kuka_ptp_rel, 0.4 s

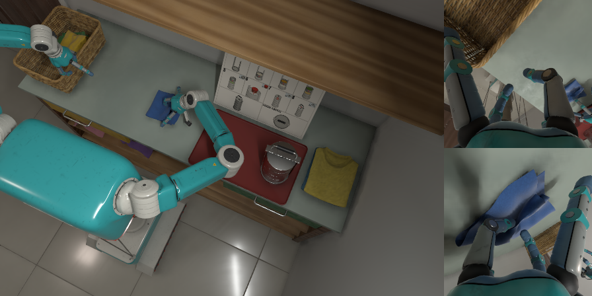R joints 59 49 -60 94 104 -57 -51, 473 -96 28, -5 67 -74, -6 74 67, 16, tips 0 -15 123, 95 0 109, 0 15 123, -95 0 109. L joints 131 77 -122 122 -70 64 57, 411 283 187, 13 0 -99, 99 0 13, 28, tips 0 21 123, 96 0 109, 0 -21 123, -95 0 110. Torso joints 380. Base. Camera -44 -583 1330, 31 14 -94, 40 -92 0

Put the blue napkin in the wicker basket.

R: PTP_REL {A1 0.95, A2 0.75, A3 -0.76, A4 0.44, A5 -1.25, A6 -1.27, A7 0.86}
R: GRIP(16.5)
L: GRIP(27.7)
